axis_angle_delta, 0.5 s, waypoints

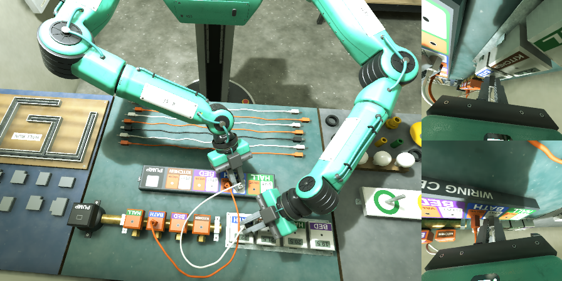R 655 114 55, 59 34 -73, -49 87 0, 12. L 773 136 61, 31 -68 -66, 91 41 0, 12. Base. Camera 858 50 747, -44 -3 -90, -7 100 0

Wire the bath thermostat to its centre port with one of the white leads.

right position: 0.0 -0.1 0.2; rotation: -0.77 0.64 -0.02 0.6; gripper: 2.7
left position: 0.0 -0.1 0.2; rotation: 0.96 -0.22 -0.18 0.8; gripper: 2.7
base: 0.0 0.0 0.0
